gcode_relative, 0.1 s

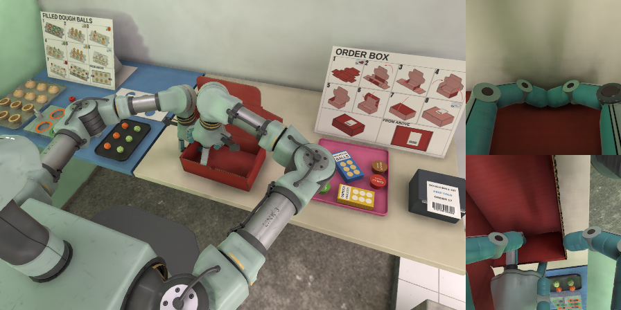R 491 -15 917, 7 28 -96, -72 68 14, 67, tips 0 -33 135, 27 16 133, -52 31 146. L 562 79 812, 1 0 -100, 88 47 1, 6, tips 0 11 128, 6 1 128, -14 -9 128. Base. Camera -17 -370 1593, 58 30 -76, 37 -92 -8

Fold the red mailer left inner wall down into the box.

T1 G91 G1 X8.0 Y-23.0 Z1.0 A-4.3 B1.1 C2.7 S55.4
T1 M100 (thumb) 0.0 -8.2 0.4
T1 M100 (index) 7.5 4.4 1.4
T1 M100 (middle) -11.3 6.6 0.0
T2 G91 G1 X0.0 Y0.0 Z0.0 A0.0 B0.0 C0.0 S0.0
